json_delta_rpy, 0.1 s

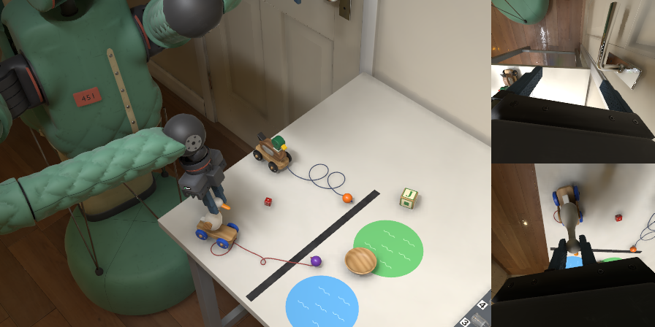R 633 67 934, 22 13 -97, -50 87 0, 24. L 280 591 1086, 0 0 -100, 0 100 0, 110. Camera 1533 -300 2150, -59 30 -75, 52 85 -8

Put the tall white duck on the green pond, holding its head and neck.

{"right": {"position": {"x": 1.2, "y": 0.2, "z": 5.2}, "grip": 0.00}}
